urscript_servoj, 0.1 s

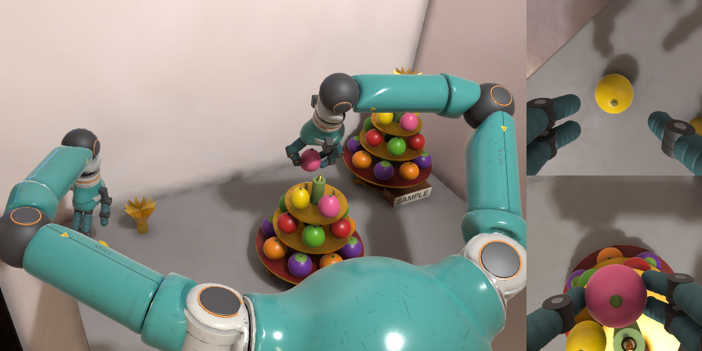R joints 137 58 -76 112 -84 92 -4, 488 -67 278, 39 -1 -92, -4 -100 0, 39, tips 0 -28 145, 12 28 146, -12 28 147. L joints 107 82 -84 81 -79 82 -10, 566 404 90, 0 0 -100, 84 -54 0, 52, tips 0 35 145, 12 -34 146, -12 -34 146. Torso joints 387. Base. Camera -392 331 967, 75 -25 -61, -27 -96 6
servoj([2.3902, 1.0199, -1.3241, 1.9550, -1.4697, 1.6087, -0.0618]) # right
rq_move(176) # right
set_thumb([0.000, -0.028, 0.145]) # right
set_index([0.012, 0.028, 0.146]) # right
set_middle([-0.012, 0.028, 0.147]) # right
servoj([1.8694, 1.4391, -1.4645, 1.4158, -1.3730, 1.4388, -0.1804]) # left
rq_move(150) # left
set_thumb([0.000, 0.035, 0.145]) # left
set_index([0.012, -0.034, 0.146]) # left
set_middle([-0.012, -0.034, 0.146]) # left
set_torso([0.387])
set_base([0.000, 0.000, 0.0000])

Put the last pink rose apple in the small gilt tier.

servoj([2.3797, 1.0195, -1.3280, 1.9648, -1.4805, 1.6009, -0.0544]) # right
rq_move(206) # right
set_thumb([0.000, -0.014, 0.141]) # right
set_index([0.012, 0.017, 0.143]) # right
set_middle([-0.012, 0.016, 0.144]) # right
servoj([1.8563, 1.4351, -1.4662, 1.4159, -1.3769, 1.4239, -0.1794]) # left
set_middle([-0.012, -0.033, 0.146]) # left
